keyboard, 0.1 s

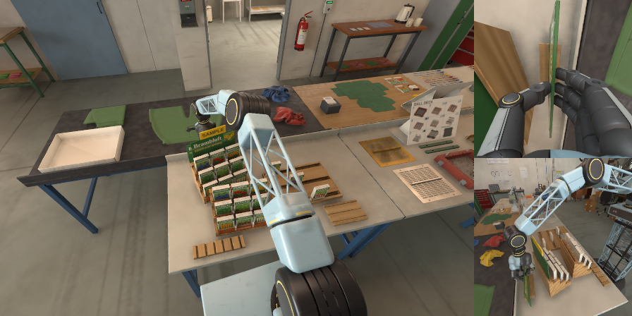R -182 880 941, -2 100 8, -21 -8 97, 0, tips 0 -14 175, 30 9 177, 0 9 178, -30 9 178. Base. Camera 1067, 0 73 68, 100 0 0

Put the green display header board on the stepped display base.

-
